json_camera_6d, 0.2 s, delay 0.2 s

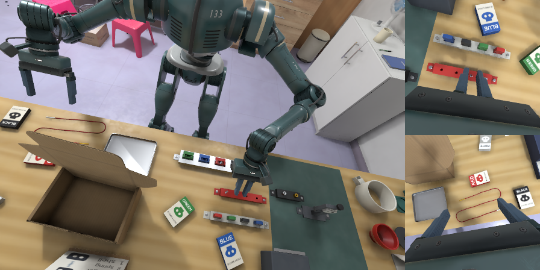R -460 -120 566, -21 86 46, -98 -20 -8, 110. L 133 197 644, -21 86 47, -98 -20 -8, 18. Base. Camera 676, 18 -51 -84
{"right": {"position": [-0.460, -0.120, 0.566], "rotation": [-0.020, 0.470, -0.883, -0.977, -0.197, -0.083], "gripper": 0.110}, "left": {"position": [0.133, 0.197, 0.644], "rotation": [-0.028, 0.474, -0.880, -0.978, -0.197, -0.075], "gripper": 0.018}, "base": [0.000, 0.000, 0.000]}

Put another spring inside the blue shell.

{"right": {"position": [-0.460, -0.120, 0.566], "rotation": [-0.020, 0.470, -0.883, -0.977, -0.197, -0.083], "gripper": 0.110}, "left": {"position": [0.130, 0.205, 0.658], "rotation": [-0.028, 0.474, -0.880, -0.978, -0.197, -0.075], "gripper": 0.018}, "base": [0.000, 0.000, 0.000]}
